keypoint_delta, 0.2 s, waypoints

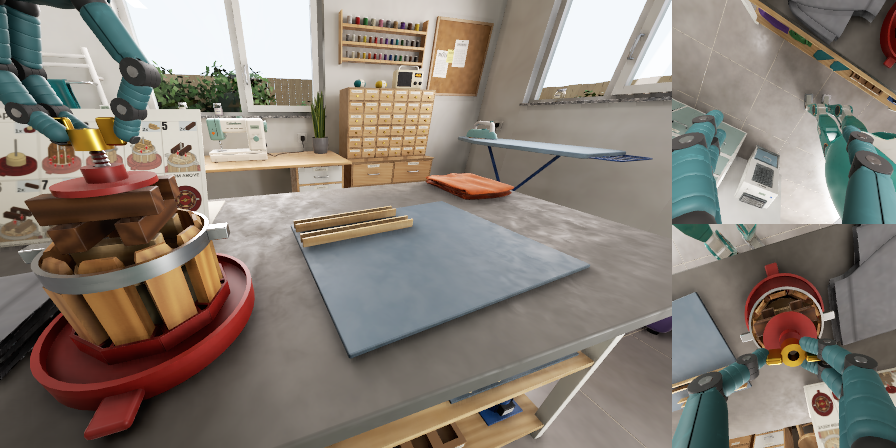R -221 8 226, -4 100 0, -100 -4 -8, 32, tips 0 -24 144, 12 24 146, -12 25 146. L -402 -109 -232, 0 100 0, 74 0 67, 126, tips 0 75 145, 12 -74 147, -12 -74 147. Base. Head -42 26. Camera 1072, 0 44 90, 100 0 0

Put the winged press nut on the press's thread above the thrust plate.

R498500495484499488516501516t500528488i500477492m500476492 L499499499501500502501502502 B500500500 E505499
